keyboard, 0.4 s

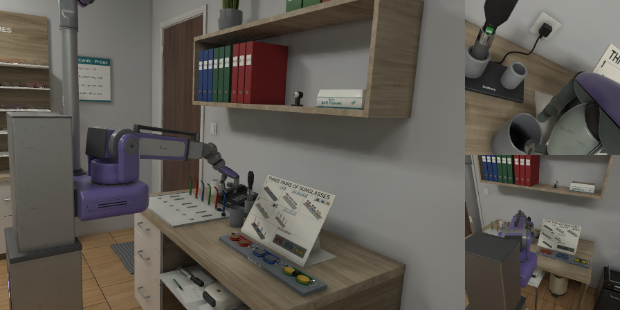R 9 444 1709, 1 100 1, 99 -1 12, 11, tips 15 26 121, 15 68 123, 6 36 87, -9 31 78, -18 32 70. Base. Camera 618, 1 15 99, 100 -4 0

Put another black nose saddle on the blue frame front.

> a26 f55 w66 q12
